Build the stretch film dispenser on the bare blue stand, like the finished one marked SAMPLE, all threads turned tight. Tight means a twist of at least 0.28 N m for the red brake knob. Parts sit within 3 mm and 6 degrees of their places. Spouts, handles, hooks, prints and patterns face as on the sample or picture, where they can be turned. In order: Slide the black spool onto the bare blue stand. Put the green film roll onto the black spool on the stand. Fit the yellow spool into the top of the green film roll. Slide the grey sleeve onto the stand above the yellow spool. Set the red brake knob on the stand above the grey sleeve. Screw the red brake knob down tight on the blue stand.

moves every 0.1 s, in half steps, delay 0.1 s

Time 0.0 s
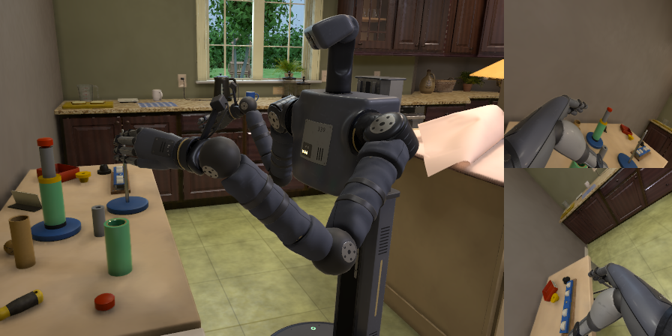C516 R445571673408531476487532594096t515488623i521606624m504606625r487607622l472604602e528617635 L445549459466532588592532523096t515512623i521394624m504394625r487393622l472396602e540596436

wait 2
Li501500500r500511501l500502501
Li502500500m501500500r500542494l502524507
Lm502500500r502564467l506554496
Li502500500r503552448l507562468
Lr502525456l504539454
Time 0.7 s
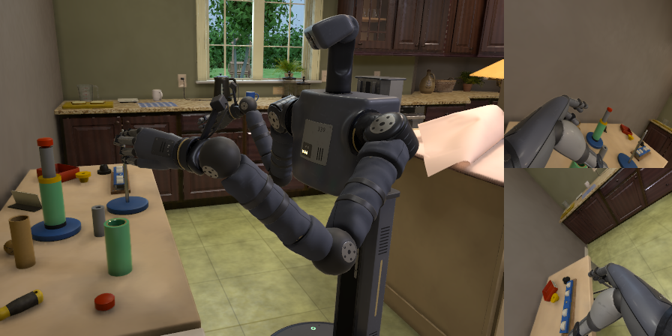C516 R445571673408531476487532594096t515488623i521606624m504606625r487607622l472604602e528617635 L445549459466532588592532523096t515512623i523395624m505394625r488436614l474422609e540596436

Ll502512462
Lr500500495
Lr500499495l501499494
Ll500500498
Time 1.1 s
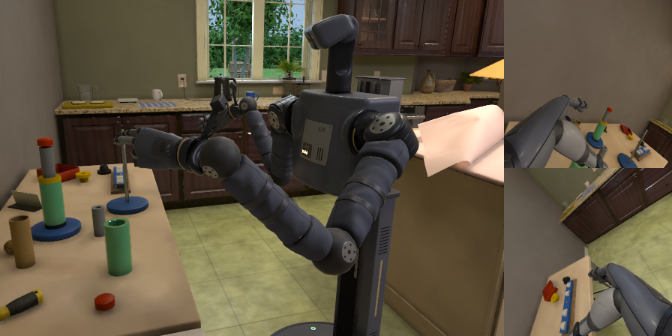C516 R445571673408531476486532594096t515488623i521606624m504606625r487607622l472604602e528617635 L445549459466532588592532523096t515512623i524395624m506394625r490461571l479461562e540596436

Ri501500500r500489501l500498501
Ri502500500m501500500r500458494l502476507
Rm502500500r502436467l506446496
Rm502500500r503448447l507438468
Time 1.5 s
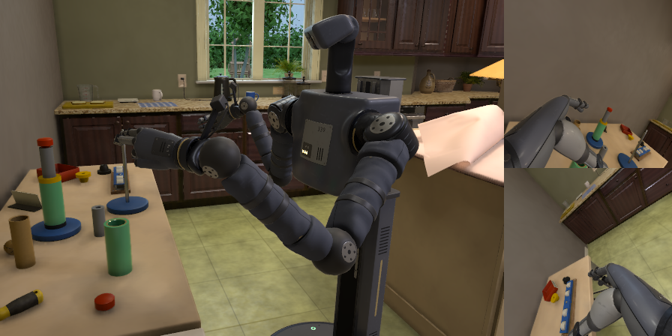C516 R445571673408531476486532594096t515488623i522605624m504606625r487591622l472598605e528617635 L445549459466532588592532523096t515512623i524395624m506394625r490460567l478461560e540596436

Ri501500500r502475456l504461454
Rl502488462
hold
Rt500501500i500499500m500499500r500501495l501501494 Lt500499500i500501500m500501500
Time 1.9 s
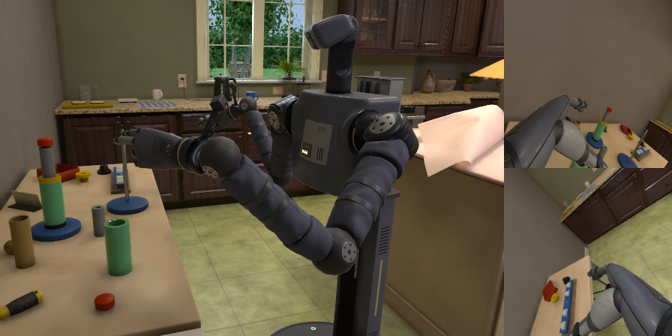C516 R445571673408531476487532594096t515488623i524605624m506606625r490539571l478538565e528617635 L445549459466532588592532523096t515512623i524395624m506394625r490460567l478461560e540596436

R498500496502498498500t500509501i500488501m500491500 L508500494498498498500t500491501i500512501m500509500
R492502490502496496500t500511501i500485501m500488500l500500499 L522500486498494498500t500489501i500515501m500512500
R484504480506490494500t500515501i500487500m500488500 L546500472496490494500t500487501m500512500
R476508470510484490500t500513500i500489500m500488500 L570500457492484490500t500495500m500505500
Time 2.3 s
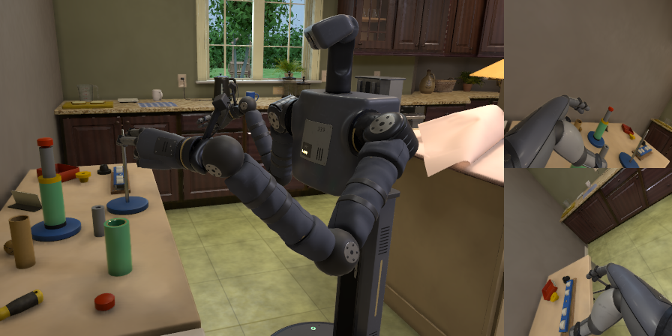C516 R444571672409532475486531594087t515495624i524595626m506599625r490540567l479539560e528616635 L447549458465533587592531525086t515505624i524405626m506401625r490460567l478461560e542597435

R470508460512480488500t500513500i500495500m500488500 L589500445488480488500t500498500i500501500m501500500
R464510454514478486500t500507500i500494500m500489500 L597500441488480488500t500490501i500505501m500505500r500500498l501500499
R460510452516478484500t500505500i500495500m500495500 L597500441490480486500t500498500i499500500m500503500r500500499l501500500
R460512450518478484500t500505500i500497500r500500499 L595500441490478484500t500491500i500503500m500504500r500500499l500500499
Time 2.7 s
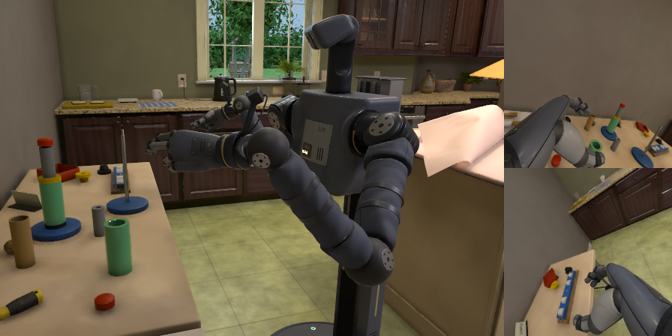C516 R438573664416542466475525594060t515510624i524585625m506584625r490540567l479539560e527614638 L464549447456542579590526535074t515498625i524411626m506407625r490460566l479461560e558597426

R460512450518478484500t501519498i500492500m500493499r500500497l500500498 L595500441490478484500t500503499i500497499m501500500r500500501l500500501
R458512448518478486500t500505500i500497500m500496500r500500499l501500500e488474528 L597500441490480484500m501500500
R458512448518478486500t500496500i500501500m501500500r500500501 L597500441490482484500m500499500
R458512448520478486500i500503500m500503500l500500501 L595502441492482484500t500502500e580480489
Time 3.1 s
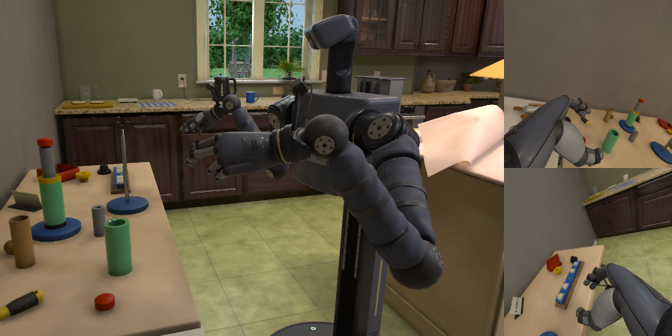C516 R430576652427556460463516591040t516523624i524578625m506578625r490540565l479539558e525609644 L484550434449553568585519548069t515495624i524410625m507410625r490460566l479461560e578593419

R458512448520478488500r500500501 L595502441492480484500e574482495
R459512446520478488500m500501500 L595502441492480482500e570482499
R460512448520480488500 L593500441492482482500e560482501
R462510452518482490500 L589500443494484484500
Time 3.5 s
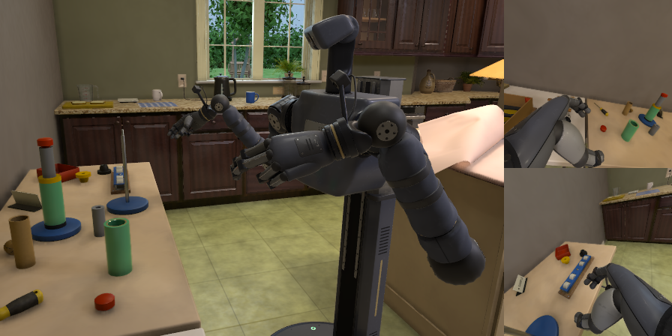C516 R422580641440568459449507586053t515513624i524581625m506581625r490540566l478539560e520603649 L504550421447563557579513560072t515497624i524409625m506409625r490460567l479461560e595589418

R470508462516486494500 L572502453496486486500
R480506474510490496500 L552502466496490490500
R490504486506494498500 L530500480498496494500
hold
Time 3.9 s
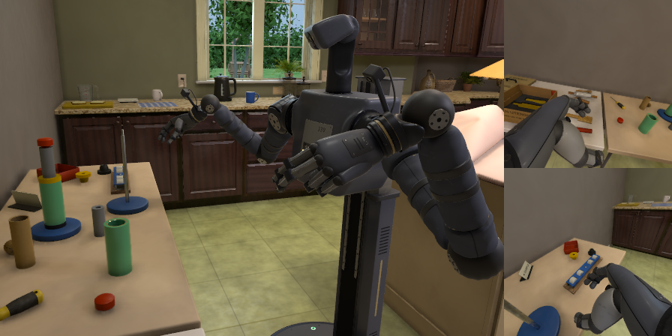C516 R416582633448576461441501580053t515513624i524581625m506581625r490540566l478539560e514598653 L519551411448570549573508568072t515497624i524409625m506409625r490460567l479461560e603588419

R498500500500500500500
hold
R500500500
R502494500 L500496500
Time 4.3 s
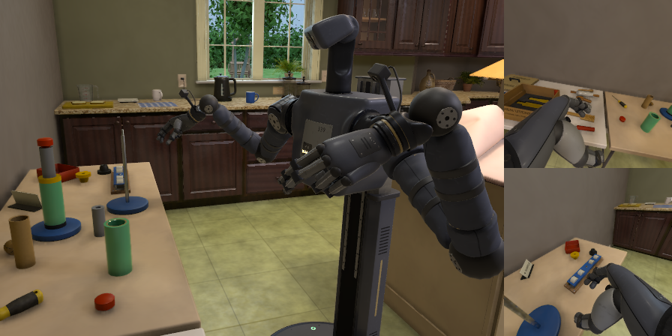C516 R415582632449577461440500580053t515513624i524581625m506581625r490540566l478539560e514597653 L520551410448571549573507568072t515497624i524409625m506409625r490460567l479461560e603587419

R502480500e502478502 L500482500e500480500
R500462500e502460502 L500464500e500464500
R500452500e500452502 L500452500e500452498
R500452500e496454502 L500450500e500452496
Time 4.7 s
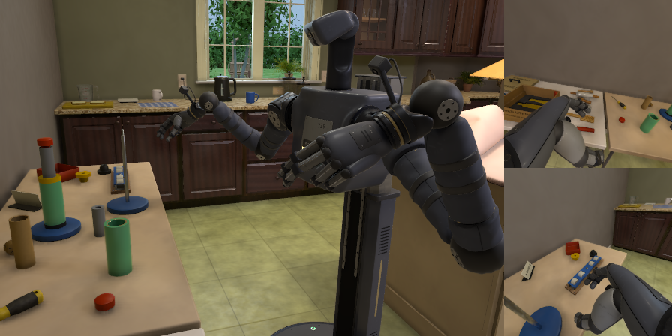C516 R415578632449577461440500580053t515513624i524581625m506581625r490540566l478539560e513593653 L520547410448571549573507568072t515497624i524409625m506409625r490460567l479461560e603583418

R500456500e498458500 L500454500e500456498
R500468500e506464498 L500468500e500468504
R500486500e506480498 L500486500e500486506
hold
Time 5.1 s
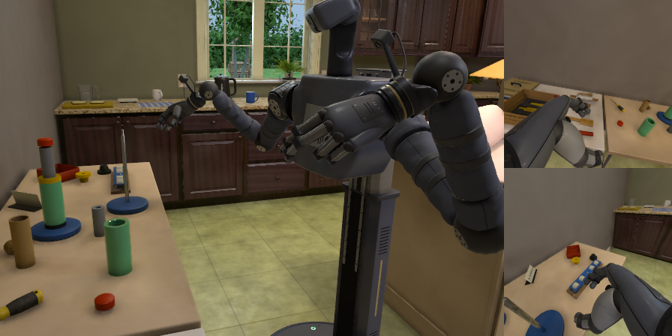C516 R415569632449577461440500580053t515513624i524581625m506581625r490540566l478539560e513584653 L520537410448571549573507568072t515497624i524409625m506409625r490460567l479461560e603574418

hold
hold
hold
E502501
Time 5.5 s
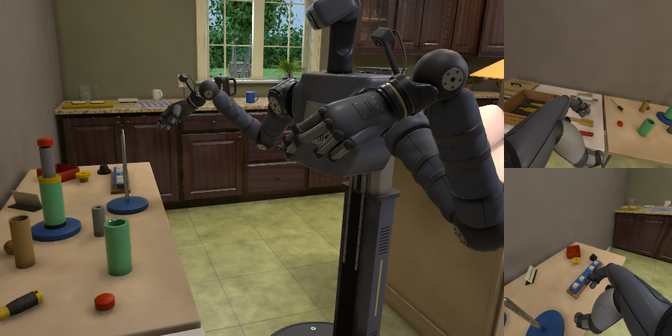C516 R415568632449577461440500580053t515513624i524581625m506581625r490540566l478539560e514583653 L520537410448570549573507568072t515497624i524409625m506409625r490460567l479461560e603574419

E519505
E549513
E582522
E606529
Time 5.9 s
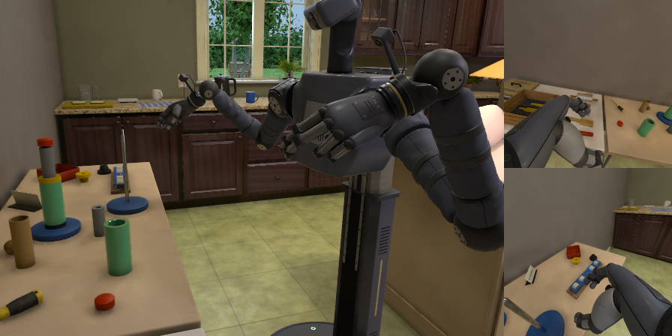C516 R415568632449577461440500580053t515513624i524581625m506581625r490540566l478539560e514583653 L520537410448570549573507568072t515497624i524409625m506409625r490460567l479461560e603574419

E613531
E599527
E567519
hold
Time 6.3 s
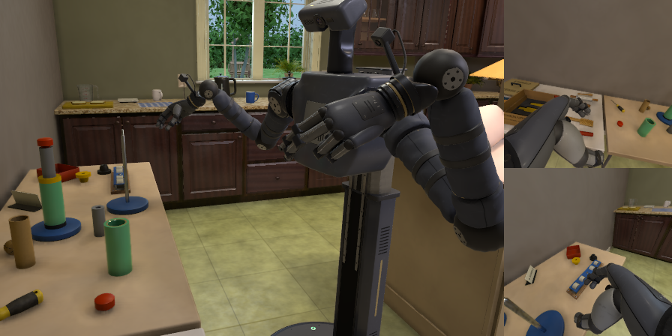C516 R415568632449577461440500580053t515513624i524581625m506581625r490540566l478539560e514583653 L520537410448570549573507568072t515497624i524409625m506409625r490460567l479461560e603574419

hold
hold
hold
hold
hold
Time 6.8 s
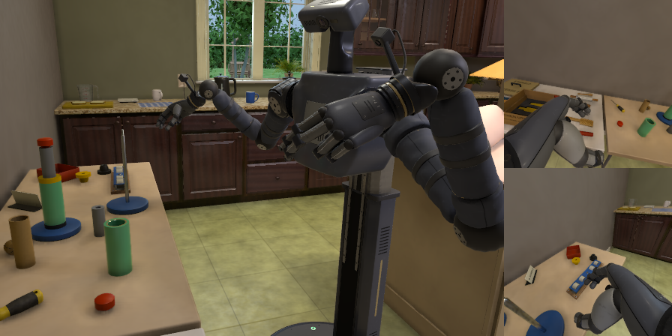C516 R415568632449577461440500580053t515513624i524581625m506581625r490540566l478539560e514583653 L520537410448570549573507568072t515497624i524409625m506409625r490460567l479461560e603573419

hold
B500500496
B500500489
B500500478
R500500503 L499500502 B500500468
L498500503 B500500458
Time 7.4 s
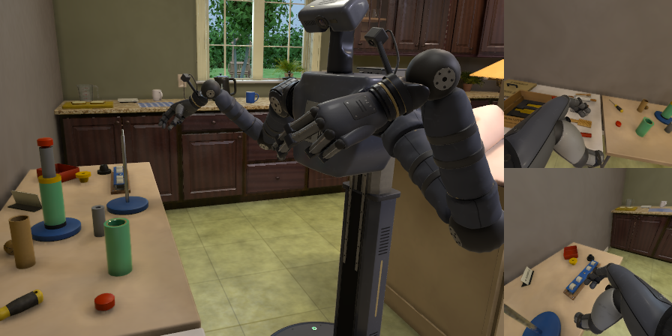C516 R418568637447577463442500582053t515513624i524581625m506581625r490540566l478539560e517583655 L516537411450570550575507565072t515497624i524409625m506409625r490460567l479461560e599573418

B500500450
R501500503 B500500442
B500500436
R502500501 L499498502 B500500430
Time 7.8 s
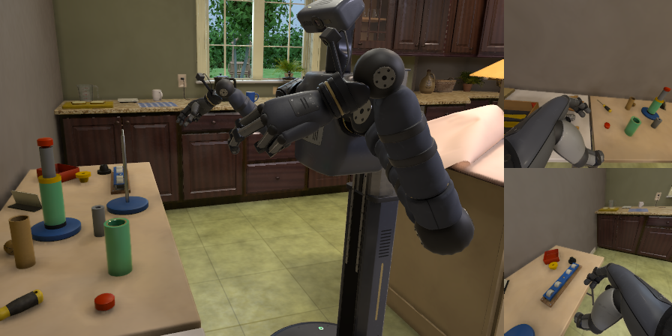C516 R432568658443577471454500589053t515513624i524581625m506581625r490540566l478539560e533583661 L497537421457570557584507554072t515497624i524409625m506409625r490460567l479461560e581574415

R502500501 B500500425
L499500502 B500500421
B500500419
R502500501 L500500500 B500500417
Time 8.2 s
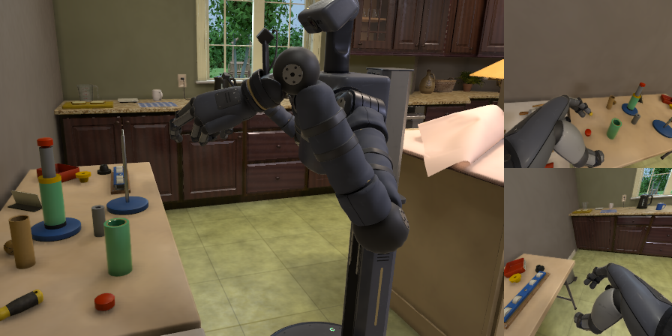C516 R460568685438577484475500597053t515513624i524581625m506581625r490540566l478539560e559583667 L472537440471570565594507535072t515497624i524409625m506409625r490460567l479461560e552573416

B500500417
B500500418
B500500421
B500500424
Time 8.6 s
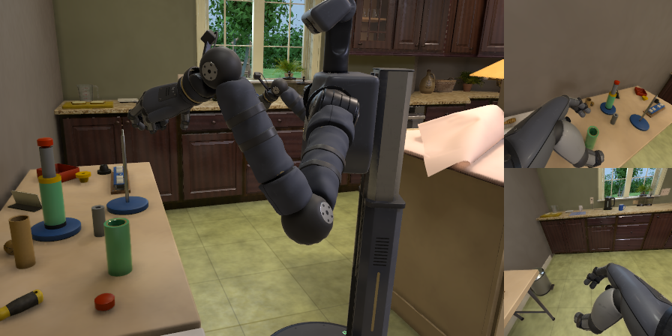C516 R497568708436577499499500600053t515513624i524581625m506581625r490540566l478539560e588583666 L449537467487571570599507511072t515497624i524409625m506409625r490460567l479461560e521573424

B500500429
B500500435
R498500500 B500500442
B500500449
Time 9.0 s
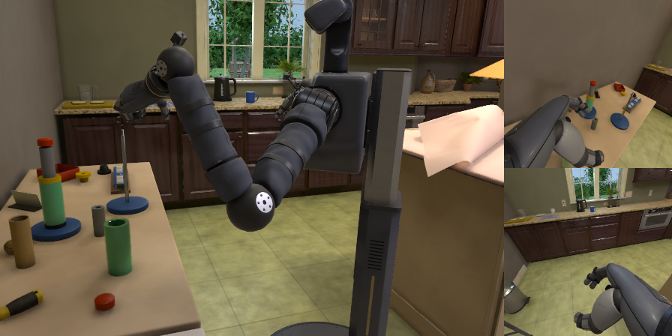C516 R533568720437576513520500598053t515513624i524581625m506581625r490540566l478539560e613583659 L435537494503571571599507490072t515497624i524409625m506409625r490460567l479461560e496573437

L500500498 B500500458
B500500467
R497498499 L501500497 B500500477
L501500497 B500500486
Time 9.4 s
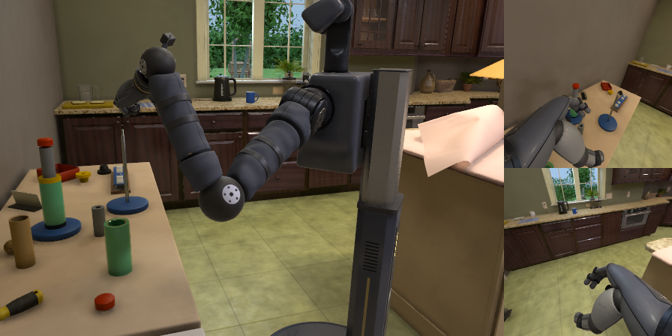C516 R555568723439576521533500594053t515513624i524581625m506581625r490540566l478539560e627583653 L429537512512571570597507477072t515497624i524409625m506409625r490460567l479461560e482573448

R497500497 L501500496 B502500495
R497500499 B510500500
B522500501
B535500501
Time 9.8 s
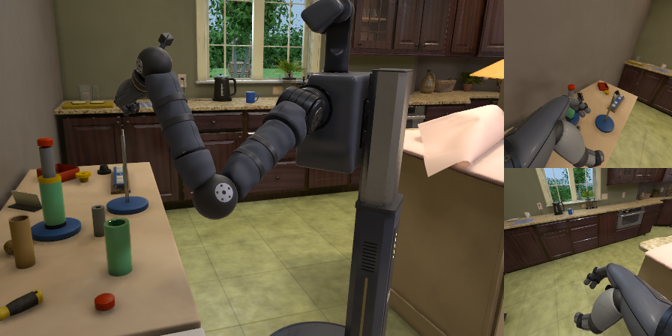C516 R559568724439576523535500594053t515513624i524581625m506581625r490540566l478539560e629583652 L428537516513570570596507474072t515497624i524409625m506409625r490460567l479461560e479573451

B547500501
B556500501
B562500500
B564500500
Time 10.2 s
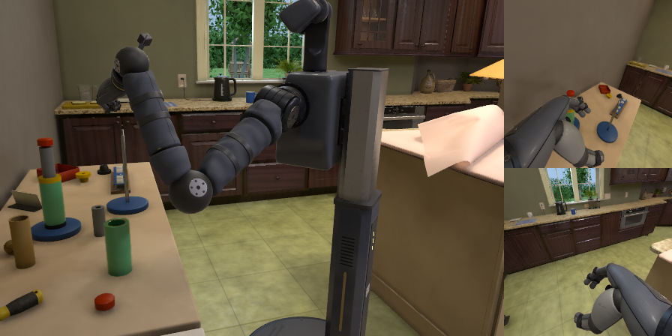C516 R541568733440576522535500594053t515513624i524581625m506581625r490540566l478539560e612583661 L411537524513570570596507475072t515497624i524409625m506409625r490460567l479461560e463574460

B564500500
B561500500
B556500500
B547500500
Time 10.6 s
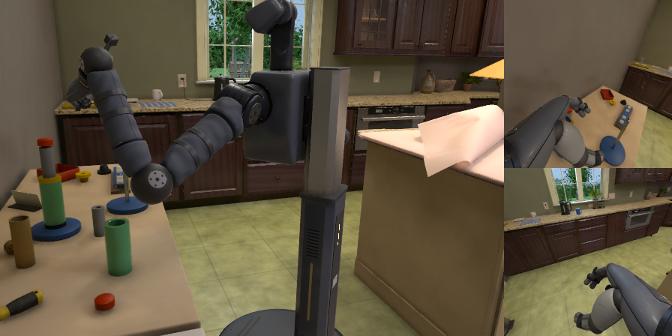C516 R517568746440577522535500594053t515513624i524581625m506581625r490540566l478539560e588583674 L387537538513571570596507475072t515497624i524409625m506409625r490460567l479461560e439574472

B536500500
B524500500
hold
B502500507
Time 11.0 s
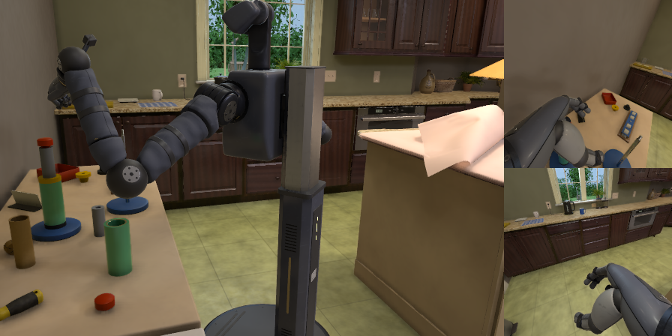C516 R503569754440577522535500594053t515513624i524581625m506581625r490540566l478539560e574583682 L372537546514571570596507474072t515497624i524409625m506409625r490460567l479461560e425573480

B499500519
R501498497 L503498497500498500500 B500500535
B500500548
R494500500 B500500559
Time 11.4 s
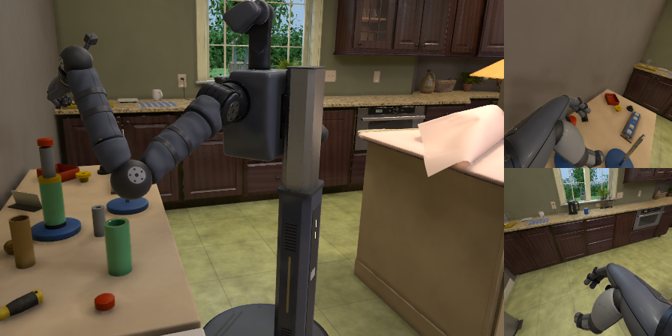C516 R494568753438576519530500595053t515513624i524581625m506581625r490540566l478539560e568583685 L375537538509571570598507480072t515497624i524409625m506409625r490460567l479461560e429573476

R498500499 L501500496 B500500568
R500498498 B500500573
B500500575
B500500573
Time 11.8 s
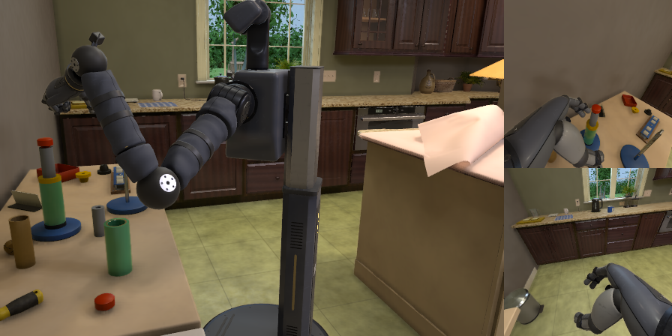C516 R460568746436577507511500599053t515513624i524581625m506581625r490540566l478539560e546583694 L384537512496571571600507499072t515497624i524409625m506409625r490460567l479461560e450573461

B500500569
B500500562
R502500500 B500500552
L500500502 B500500539
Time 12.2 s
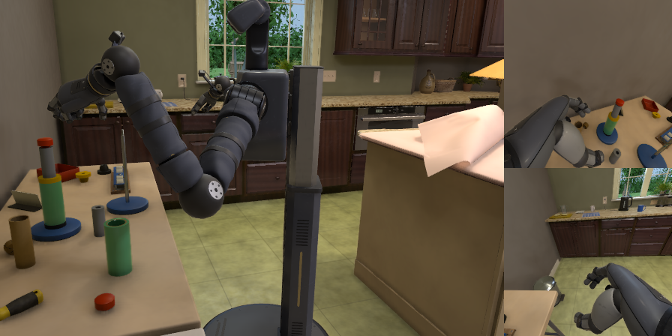C516 R427568731436577494491500600053t515513624i524581625m506581625r490540566l478539560e522583698 L400537486481571568598507520072t515497624i524409625m506409625r490460567l479461560e475573451

R502502502 B500500525
R504502503 L497500504
R503500505
hold
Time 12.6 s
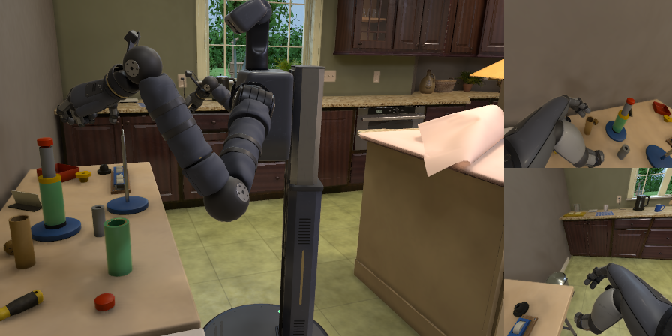C516 R414568723437577489483500598053t515513624i524581625m506581625r490540566l478539560e512583698 L408537477476570567596507528072t515497624i524409625m506409625r490460567l479461560e486574448

L500500502
R500500498
hold
hold
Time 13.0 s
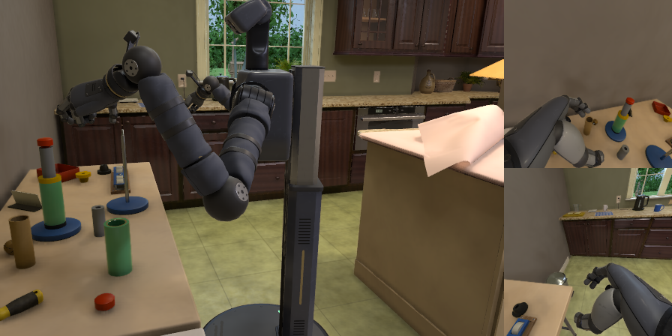C516 R415568724437577489483500599053t515513624i524581625m506581625r490540566l478539560e512583698 L408537478476571567596507528072t515497624i524409625m506409625r490460567l479461560e485573448

hold
R488506498 L502510500498498500500
R471514493500498498500 L506524499498496498500
R447526487503498496500 L511544498496494497500
